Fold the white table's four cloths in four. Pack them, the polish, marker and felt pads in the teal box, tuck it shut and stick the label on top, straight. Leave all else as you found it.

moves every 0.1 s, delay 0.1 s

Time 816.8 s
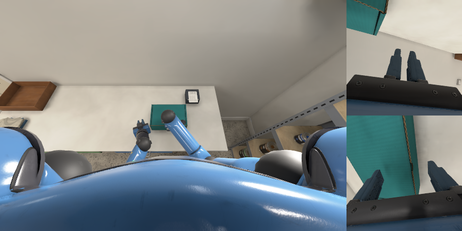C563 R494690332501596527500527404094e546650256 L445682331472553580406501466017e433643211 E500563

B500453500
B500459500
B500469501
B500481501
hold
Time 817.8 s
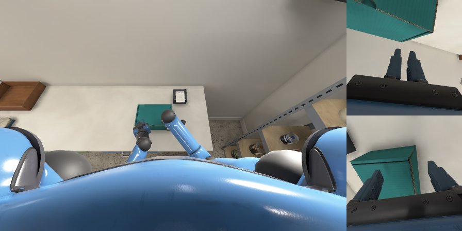C563 R494690332501596527500527404094e545650256 L444681331471553580406501466017e432643211 E500563

B500500500
hold
hold
hold
hold
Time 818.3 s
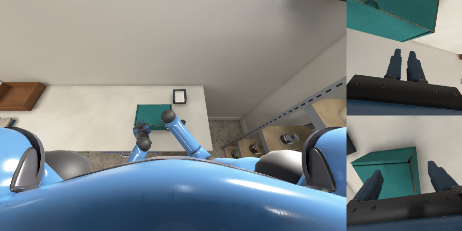C563 R493690332500596527499527404094e543650256 L444681331471553580406500466017e430643211 E500563

R511499511506500500493
R521499521513500500500
R524499524515500500500
R522498523515500500500
R520497523515500500500
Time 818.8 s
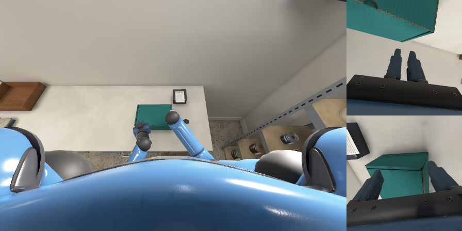C563 R500690339501591541500541409093e547651252 L444681331471553580406500466017e430643211 E500563

R519498523515501500494
R517498522515501500500
R515497521515500500494
R512497519515500500500
R510498518515500500494
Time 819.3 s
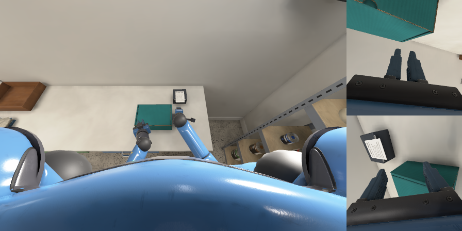C563 R510689352501576565499565424075e552651246 L444681331471553580406500466017e430643211 E500563

R507500517513500500500
R505502517511500500494
R504505517510500500500
R504508516510500500494
R504510515511500500500
